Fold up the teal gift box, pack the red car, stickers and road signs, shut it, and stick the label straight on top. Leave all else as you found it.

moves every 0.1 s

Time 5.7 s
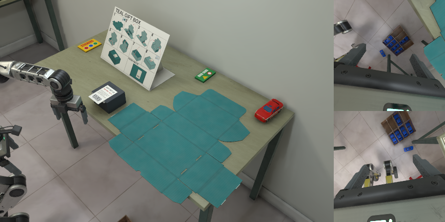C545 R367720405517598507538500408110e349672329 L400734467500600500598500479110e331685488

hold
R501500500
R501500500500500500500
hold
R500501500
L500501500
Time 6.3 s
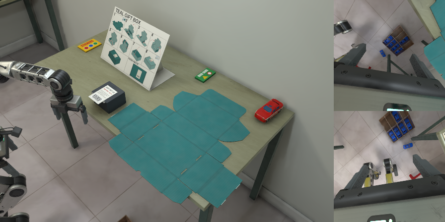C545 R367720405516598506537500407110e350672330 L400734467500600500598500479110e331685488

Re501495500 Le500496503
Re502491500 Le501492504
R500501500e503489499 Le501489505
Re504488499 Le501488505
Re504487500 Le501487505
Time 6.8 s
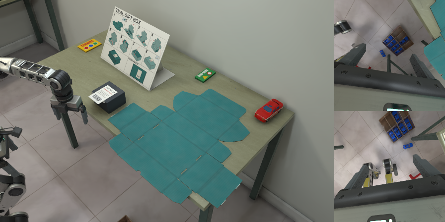C545 R367720405516598506537500407110e351668329 L400734467500600500598500479110e331680490

Re504486500 Le501488504
R500500500e504487500 Le501489504
Re504488501 L500500500e501490503
Re503490501 Le501492502
R500499500
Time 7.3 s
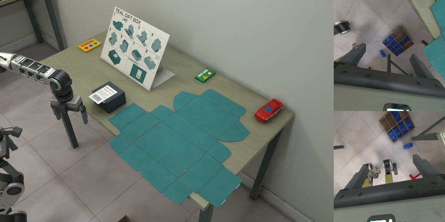C545 R367720405516598506537500407110e353661329 L400734467500600500598500479110e332675492

Re501497500 Le500497501
hold
hold
hold
hold
hold
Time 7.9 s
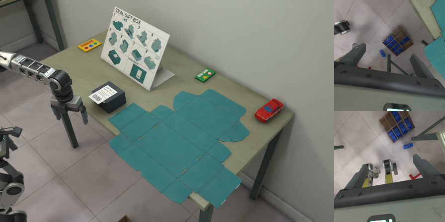C545 R367720405516598506537500407110e353660329 L400735467500600500598500479110e332674492

B503500503
B510500512
B521500525
R501501502 L501501502 B531501538
B541502549
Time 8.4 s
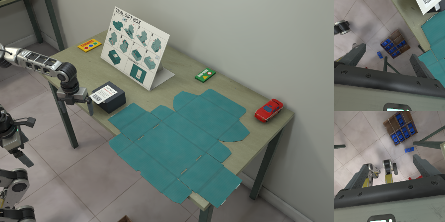C545 R377720417516598508545500411110e366660338 L404734482500600500599500487110e335674499

B548503558
L500500501 B555503565
B560504572
R500500501 B563504576
B564505578
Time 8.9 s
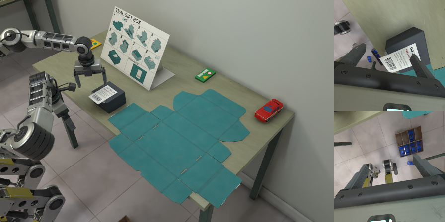C545 R399720454513598511564500423110e409660378 L411734524500600500599500510110e339674527

B564505578
B562505575
B559504571
B553503564
B546502556
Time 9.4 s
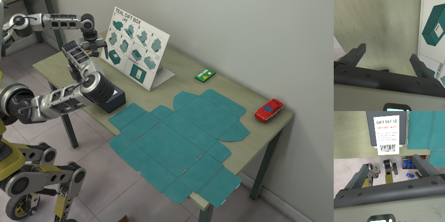C545 R413720504510599514583500444110e444660433 L406734574500600500593500537110e336674557

B538502546
B529501536
R500499499 B519501524
L501499499 B509500511
R500499498 L501499498
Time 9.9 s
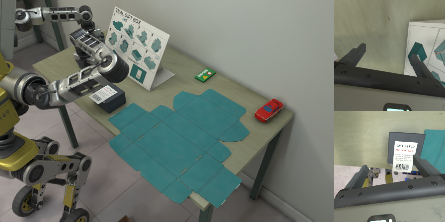C545 R415720526508599515589500454110e453660459 L400734595500600499588500547110e332674570

hold
hold
hold
hold
B500500497
B501500490
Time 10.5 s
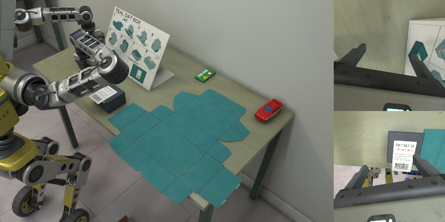C545 R415720525508598515588500453110e453660458 L400734594500600500588500547110e333674569

B502500482
B504500474
L501500499 B505500466
B505500458
R501500499 B506500451
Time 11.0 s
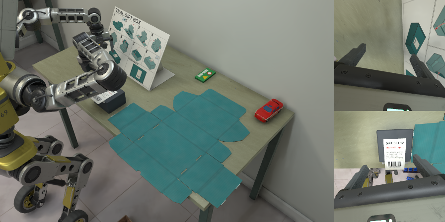C545 R420720519510598515584500446110e452660447 L411734588500600500592500539110e344674570

B507499445
L501500500 B508499439
B508499433
B509500428
B509500424
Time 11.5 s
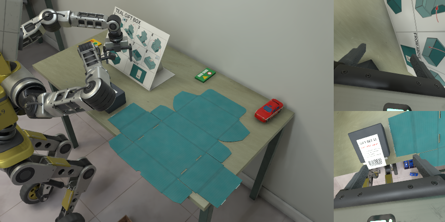C545 R431720499513598512568500426110e444661423 L440734568500600500599500515110e368674568

B510499421
B510499419
R500500499 B510499417
L500500500 B510499416
L500500499 B510499416
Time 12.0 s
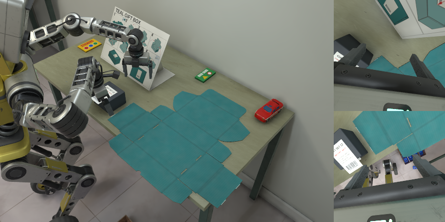C545 R436720472516598507542500409110e427661396 L466734536500600500599500484110e398674557

B510500417
B510500418
B510499420
B510499424
L500500500 B509499428
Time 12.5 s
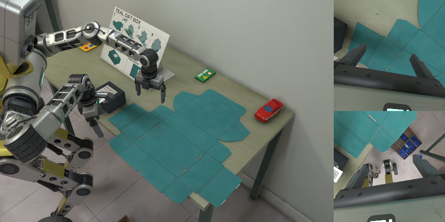C545 R434720446517598503514500401110e402661376 L481734498500600500590500456110e422674539

B508500433
B508500438
L500500501 B507500444
B506499450
R500500501 B505499457
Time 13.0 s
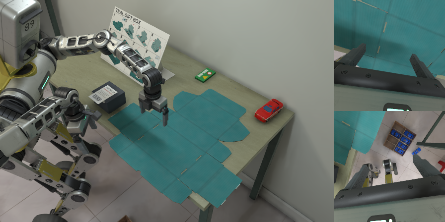C545 R427720427517598499491500400110e380661366 L485734468500600500578500437110e436674521

B504500465
B503500473
L500500501 B503500481
B502500489
R501500501 L501500501
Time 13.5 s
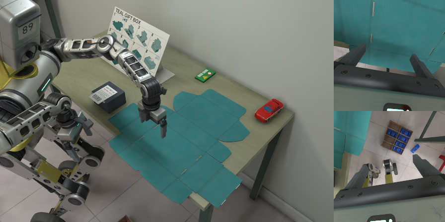C545 R423720420517598497482500402110e371660364 L484734455500600500571500430110e441674512

hold
R500500500
L500500500
hold
hold
L500521502
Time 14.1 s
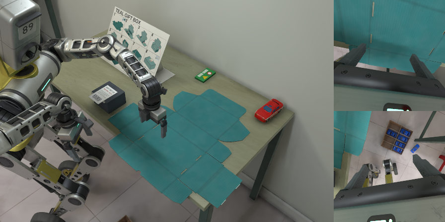C545 R423720420517598497482500402110e371660364 L485734455500600500571500430110e441674513

L500543503
L500553504500499500500
L500549504e505521501
L499536502
L499522500
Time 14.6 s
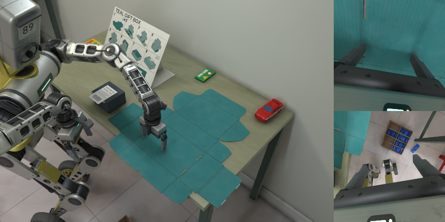C545 R423720420517598497482500402110e371661364 L484758457500600500572500431110e444684514

L500514500
L501511501
L500510501
hold
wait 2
L498510493
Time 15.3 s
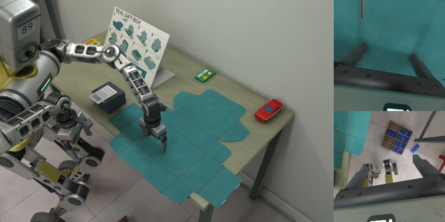C545 R423720420517598497482500402110e371660364 L484759457500600500572500431110e444686513

L495510486500501500500
L492510481500502500500
L490510481500505501500
L491510484499509501500
L495510492499513501500
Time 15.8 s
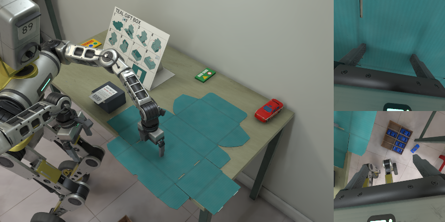C545 R423720420517598497482500402110e371660364 L482759450500600500568500426110e442688508

L498510500500519501500
L501510507500524500500e503501508
L505510515500528500500e506501513
L507510520500530500500e507501517
L508510523500528500500e507500520
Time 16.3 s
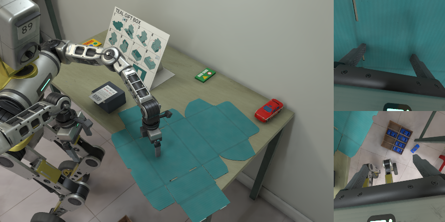C545 R423720420517598497482500402110e371660364 L484759454500600500534500406110e444687512

L506510523500525500500
L504510523500521500500
L501510521500518500500
L499510518500513500500
L497510515500509501500
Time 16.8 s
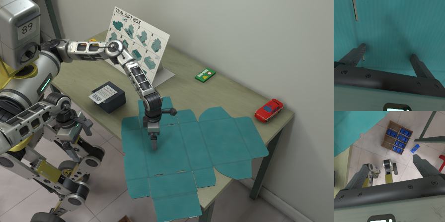C545 R423720420517598497482500402110e371660364 L485759464501600500501500400110e446685522

L498510511
L499510506500503501500
hold
hold
R525505494499501498460 L500510504500505500500
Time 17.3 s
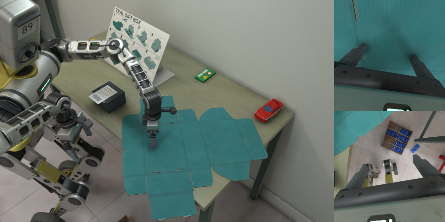C545 R424720420518598497482500402110e371660364 L485759466500600500497500400110e447685524

R549509488499502495460 L501510506500509500500
R559512485499503494460e525500510 L502510509500512501500
R559512485498503494460 L502510511500513501500
R559511485498503494460 L499510514500515500500
R559512485498503493460 L497510516500516500500
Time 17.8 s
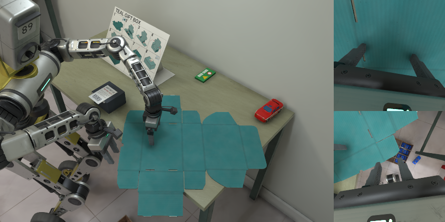C545 R451725413526596493477499403040e384661369 L485759470500600500480500402110e447685528

R559512485498503493460e527504514 L494510520500516501500
R559511485499503493500e528505516 L492510522500516501500
R560511485499503493500e529509517 L490510523500515501500
R559512485498503493500e530513518 L488510524501513501500e499496523
R559512485498503493500e531516520 L488510523501511501500e498496521
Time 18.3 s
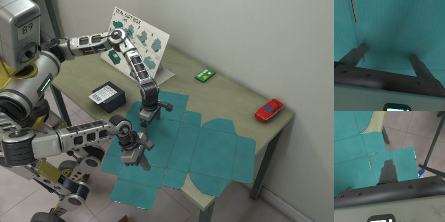C545 R485732404538592488471500404000e400666377 L481759480501600499454500411110e447682539

R555510486498503494500e529517521 L489510521501510501500
R536507491499502496500e519511515 L492510514
Re506504505
hold
L497510504501501502500
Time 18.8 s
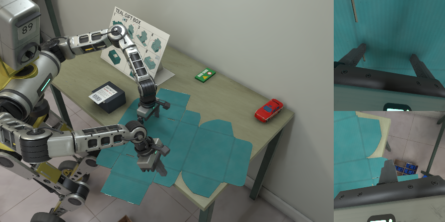C545 R497734401542590487469500405000e408670383 L479759484501600499449500414110e447680544

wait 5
R502501500
hold
R501501501
hold
hold
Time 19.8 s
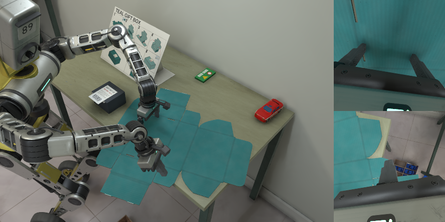C545 R497734401542590487469500405000e408671383 L479759484501600499449500414110e447680544

L501481506501501500500
L508455509500500499500
L529447513496498494500e493479514
L547463520495495490500e494487513
L560478526494494488500e497498512
